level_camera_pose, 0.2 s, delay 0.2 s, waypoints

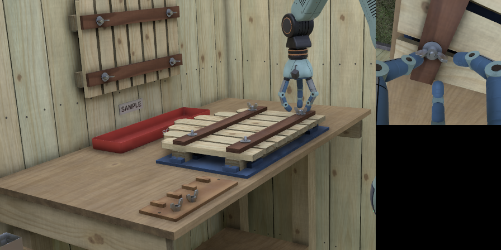R 325 379 1705, 0 100 0, -69 0 72, 46, tips 0 -31 146, 27 16 147, -27 15 146. Base. Camera 467, -1 24 97, 100 6 0
R581595676500600500431500572046t500500500i500500500m500500500 B500500500

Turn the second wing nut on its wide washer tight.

R582595676500600500461500592048t500499500
